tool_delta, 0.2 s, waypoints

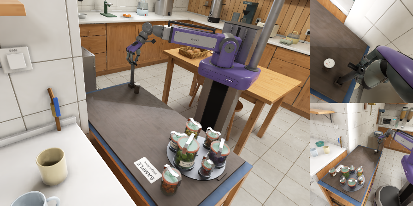R -89 478 1212, 0 100 0, -76 0 -65, 15, tips 15 33 121, 24 62 123, 7 63 123, -8 28 68, -16 30 59. Base. Camera 674, 6 54 84, 99 -11 0

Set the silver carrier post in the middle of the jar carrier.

R500499450500500500486t503526488i497487496m499485493r500500497l500501499
